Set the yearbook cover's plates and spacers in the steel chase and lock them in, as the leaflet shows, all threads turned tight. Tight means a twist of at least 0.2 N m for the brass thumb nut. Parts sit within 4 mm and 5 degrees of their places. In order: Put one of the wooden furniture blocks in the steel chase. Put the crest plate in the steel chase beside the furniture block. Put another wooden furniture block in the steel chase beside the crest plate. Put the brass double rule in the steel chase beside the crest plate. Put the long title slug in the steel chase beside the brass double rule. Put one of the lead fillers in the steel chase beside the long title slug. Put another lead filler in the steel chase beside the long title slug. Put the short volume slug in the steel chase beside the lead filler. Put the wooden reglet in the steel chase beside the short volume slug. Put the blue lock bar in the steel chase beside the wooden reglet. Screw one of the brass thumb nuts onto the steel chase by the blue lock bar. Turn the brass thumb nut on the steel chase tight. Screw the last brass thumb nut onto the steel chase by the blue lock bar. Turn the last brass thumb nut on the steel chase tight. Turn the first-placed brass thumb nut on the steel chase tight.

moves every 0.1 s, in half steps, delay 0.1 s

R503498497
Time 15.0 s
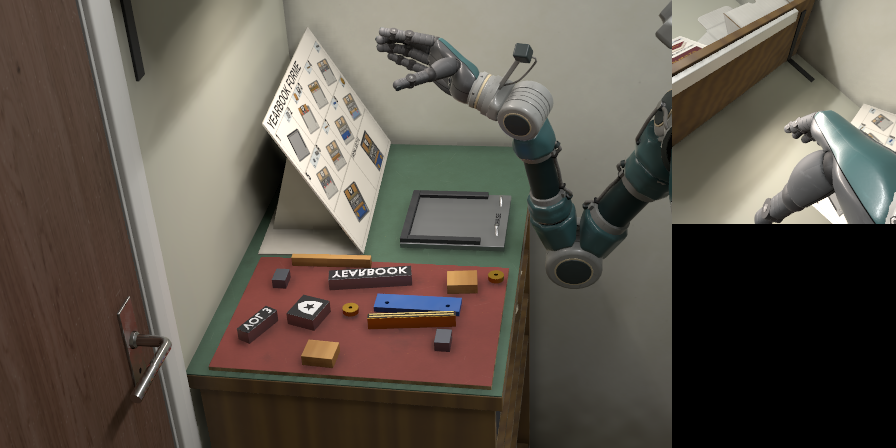C532 R510678656404483479485468594096t515488623i521606624m504606625r487607622l472604602e582774655

R503494497
R503482497e501484501
R503468497e504468501
R503454497e499456501
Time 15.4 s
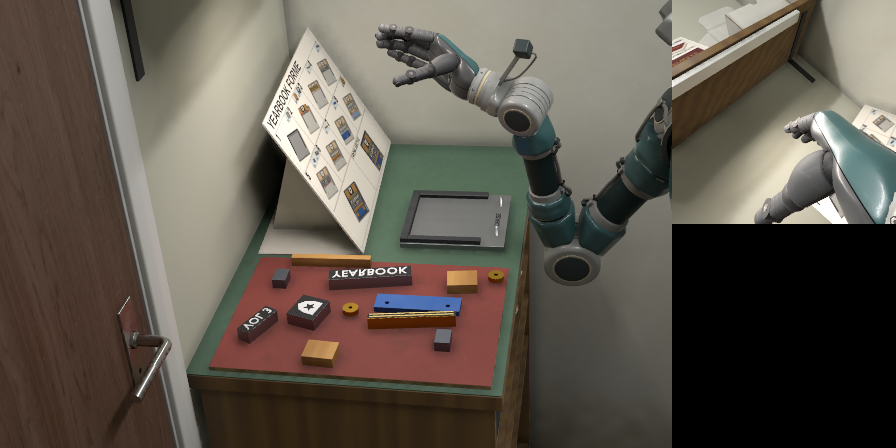C532 R510674656404483479485468594096t515488623i521606624m504606625r487607622l472604602e582771655

R503448497e492452503
R500450497e493452502
R500454497e499456501
R503456497e501458501
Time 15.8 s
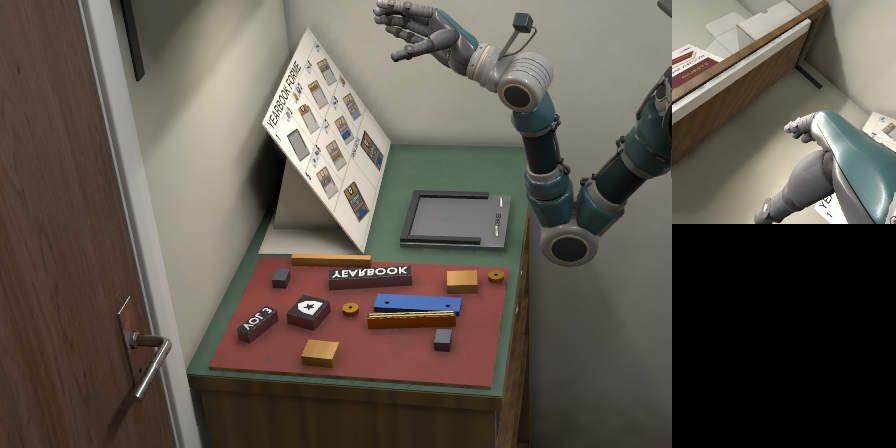C532 R509664656404483479485468594096t515488623i521606624m504606625r487607622l472604602e580761655

R503456497e504460501
R503456497e503458500
R503460497e506460500
R503470497e517468499
